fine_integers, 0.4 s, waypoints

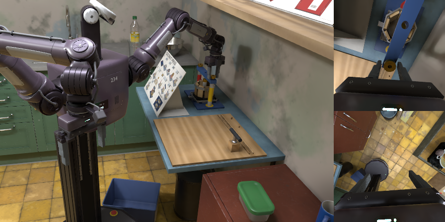R 406 -311 339, 0 0 -100, 0 -100 0, 110. L 156 771 204, 0 0 -100, 36 93 0, 45. Base. Camera 1022 -732 842, -55 70 -46, 77 64 5
40554,-31146,33858,-31415,0,35,11000,15557,77130,20406,-5811,-30867,-14,4486,0,0,0

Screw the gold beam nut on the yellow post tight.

40547,-31136,33900,-31409,3,32,11000,15592,77173,20453,-5187,-30965,30,2086,13,12,4
